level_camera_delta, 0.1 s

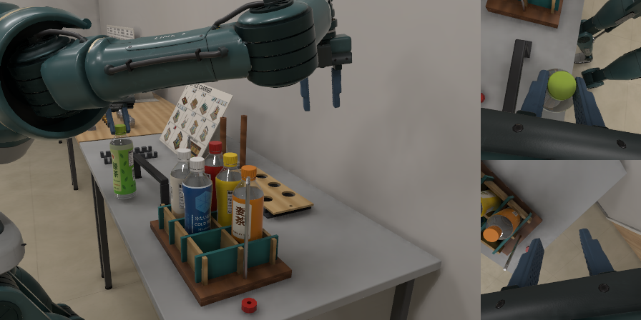R 161 149 772, 15 99 8, 99 -15 -3, 46. L -335 305 1105, 30 77 -57, -88 0 -47, 31. Base. Camera 1262, 1 33 94, 100 -2 0

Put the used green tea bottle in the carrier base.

R500500500 L500482500500500500469 B500500500
